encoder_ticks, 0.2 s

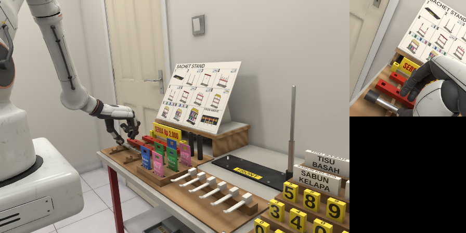R joints -56 41 115 80 -46 -7, 520 445 64, 27 14 -95, 96 0 27, 25, tips 22 44 176, 33 90 178, 9 90 178, -14 57 94, -31 55 84. Torso joints 565. Base. Camera 89 -515 376, 57 79 -22, 80 -60 -7
1413,2511,3353,2956,1520,1969,25,22,44,176,33,90,178,9,90,178,-14,57,94,-31,55,84,565,0,0,2048

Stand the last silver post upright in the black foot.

1413,2512,3353,2951,1518,1975,25,21,43,176,33,90,178,9,89,178,-14,57,94,-30,55,84,565,0,0,2048
